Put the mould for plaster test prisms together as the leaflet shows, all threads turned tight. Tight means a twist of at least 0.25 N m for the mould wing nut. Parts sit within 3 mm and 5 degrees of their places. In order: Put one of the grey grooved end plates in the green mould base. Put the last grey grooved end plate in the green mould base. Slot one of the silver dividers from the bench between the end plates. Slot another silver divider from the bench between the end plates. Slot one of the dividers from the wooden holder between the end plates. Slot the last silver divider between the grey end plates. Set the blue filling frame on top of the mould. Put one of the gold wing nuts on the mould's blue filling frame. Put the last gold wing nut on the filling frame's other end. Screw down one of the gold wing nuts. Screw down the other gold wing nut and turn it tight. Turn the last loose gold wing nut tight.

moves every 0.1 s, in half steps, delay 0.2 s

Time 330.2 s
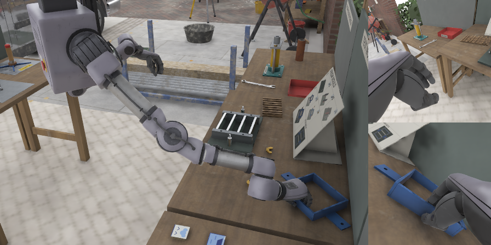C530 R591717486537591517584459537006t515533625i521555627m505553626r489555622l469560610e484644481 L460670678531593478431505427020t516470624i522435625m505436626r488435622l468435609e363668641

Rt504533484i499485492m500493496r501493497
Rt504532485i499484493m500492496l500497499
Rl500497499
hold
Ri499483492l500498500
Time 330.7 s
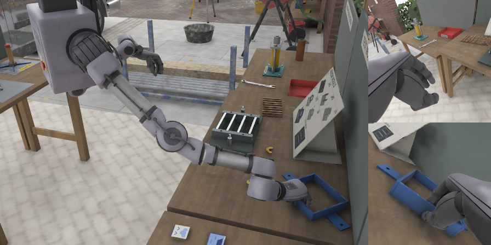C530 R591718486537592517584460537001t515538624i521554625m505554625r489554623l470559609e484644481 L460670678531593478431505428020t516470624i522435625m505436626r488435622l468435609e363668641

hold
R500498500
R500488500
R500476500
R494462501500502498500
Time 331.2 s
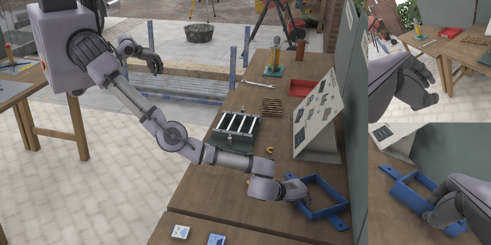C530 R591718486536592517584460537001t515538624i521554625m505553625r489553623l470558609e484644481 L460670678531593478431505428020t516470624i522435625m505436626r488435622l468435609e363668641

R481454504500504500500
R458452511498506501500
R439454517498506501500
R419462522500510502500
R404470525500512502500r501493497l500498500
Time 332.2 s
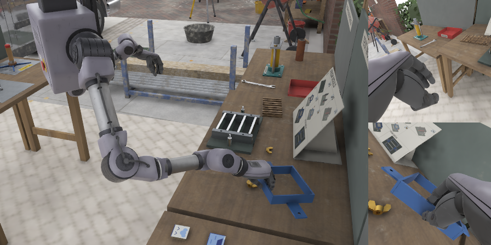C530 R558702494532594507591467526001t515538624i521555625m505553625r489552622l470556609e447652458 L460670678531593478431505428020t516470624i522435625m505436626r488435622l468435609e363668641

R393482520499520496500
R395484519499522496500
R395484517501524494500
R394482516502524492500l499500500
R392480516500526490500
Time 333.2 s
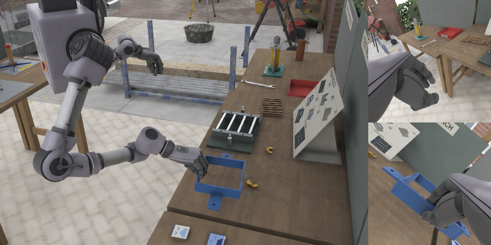C530 R505694502541591493590458488001t515538624i521555625m505553625r489552622l470556609e397652462 L460670678531593478431505428020t516470624i522435625m505436626r488435622l468435609e363668641

R487496501501502496500
hold
hold
Rt503530486m500494497r501493496
R502498500499500498500 B503503500
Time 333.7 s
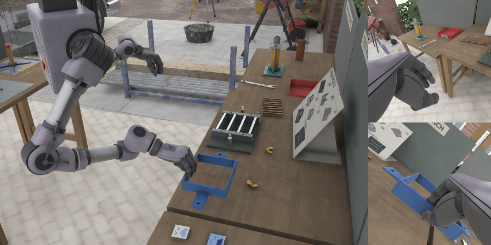C530 R498693502544590491588456482001t516538624i521555625m505553625r489551622l470556609e385652470 L460670678531593478431505428020t516470624i522435625m505436626r488435622l468435609e363668641

B508508500
B515515499
B521521499
B528527498
B533532498
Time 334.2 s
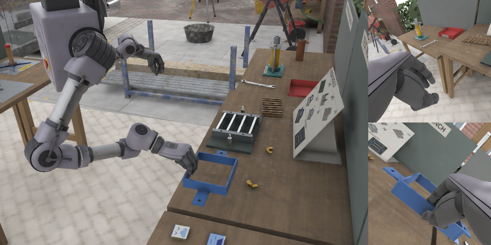C530 R499693507544590491588456482001t516538624i521555625m505553625r489551622l470556609e386652474 L462670683531593478431505428020t516470624i522435625m505436626r488435622l468435609e364668645

B537537498
B541542498
R500498502499500498500 B546546498
B549548497
B551550497
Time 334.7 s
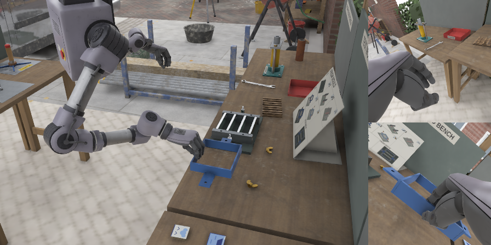C530 R506693528544590491588456482001t516538624i521555625m505553625r489551622l470556609e393652497 L469670704530593477431505428020t516470624i522435625m505436626r488435622l468435609e372668668

B552552497
B553553497
B554553497
R502496500 B554553497
B551551498
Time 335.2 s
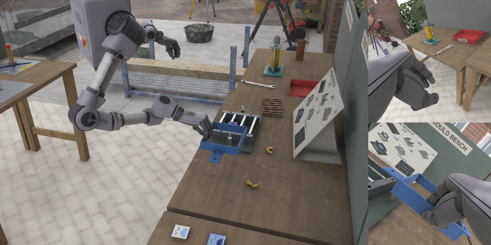C530 R517693566544589490587455481001t516538624i521555625m505553625r489551622l470556609e403652532 L483670742530593477430505429020t516470624i522435625m505436626r488435622l468435609e384668703

B548548498
B545545498
B543542497
B538538498
B533533498
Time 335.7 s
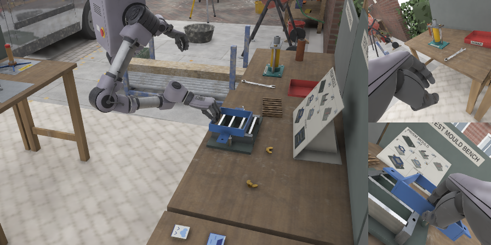C530 R529693599543589490587455480001t516538624i521555626m505553625r489551622l470556609e414652567 L495670775530593477429505429020t516470624i522435625m505436626r488435622l468435609e397668738

B528527498
B522521499
B516516499
B509509500
hold
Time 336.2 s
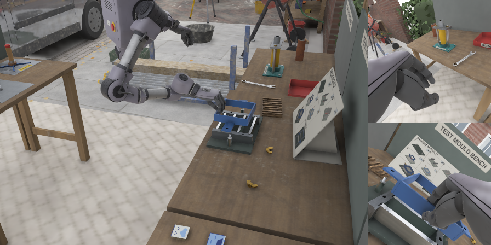C530 R535693618544589490587455480001t516538624i521555625m505553625r489551622l470556609e421652589 L503670795530593477429505430020t516470624i522435625m505436626r488435622l468435609e405668760

hold
hold
hold
hold
hold
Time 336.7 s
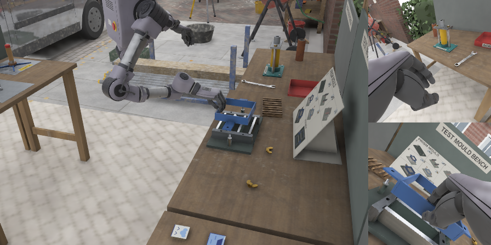C530 R536693620543589489587455480001t516538624i521555625m505553625r489551622l470556609e422652592 L504670796530593477429505430020t516470624i522435625m505436626r488435622l468435609e406668763

hold
R503504497
R504512493500498498500
R506514491500496498500
R506514491500496498500
R503518495
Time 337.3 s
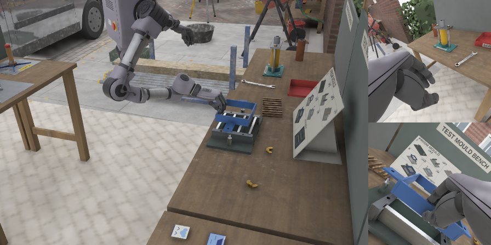C530 R536695619544589490587455480001t516538624i521555625m505553625r489551622l470556609e423651590 L504670796530593477429505430020t516470624i522435625m505436626r488435622l468435609e406668763

R500520498499498498500
R500520500
R500516500
R500514500
R500514500
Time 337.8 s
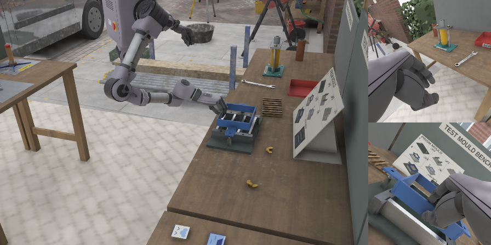C530 R537700618544589491588455482001t516538624i521555625m505553625r489551622l470556609e425651587 L504670796530593477429505430020t516470624i522435625m505436626r488435622l468435609e406668763

R502514500
R502514499
R502508500t502529487m500495498
R500502500
hold
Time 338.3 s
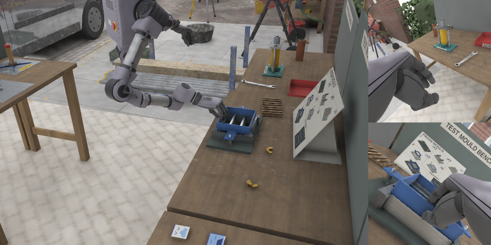C530 R537704618544589491588455482001t516538624i521555625m505553625r489551622l470556609e426652588 L504670796530593477429505430020t516470624i522435625m505436626r488435622l468435609e406668763

hold
R500504500500500500500t501515495i499490497m500497499r500496498
Rt500499500i500499500m500499500r500499500
Ri500501500m500501500r500501500l500501500
Rt500499500
Ri500500499m500501499r500501500l500502500
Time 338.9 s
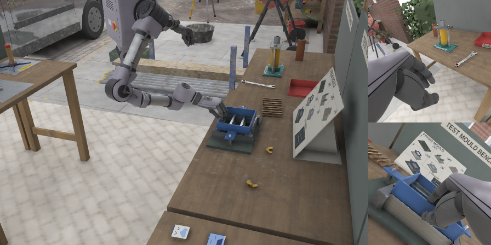C530 R537704618544590492588456482004t516536624i521557626m505554626r489552622l470556609e426652588 L504670796530593477429505430020t516470624i522435625m505436626r488435622l468435609e406668763

Rt500499500i500500499m500501500r500501500l500502500
Rt500495500i500504500m500506500r500505500l499505500
Rt499490500i501509500m500510500r499508499l499507500
Rt499490500i501508500l499507500
Rt500496500i500504500m500505500r499507500
Rt500501500m500501500
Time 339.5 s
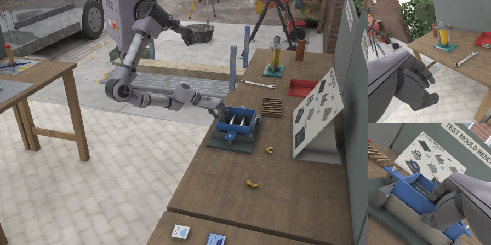C530 R537705618544589491588455482010t516534624i522559626m505558626r488556622l469560609e426652588 L504670796530593477429505430020t516470624i522435625m505436626r488435622l468435609e406668763

Ri500499500
R500490500
R500476500
R500458500
R500444500
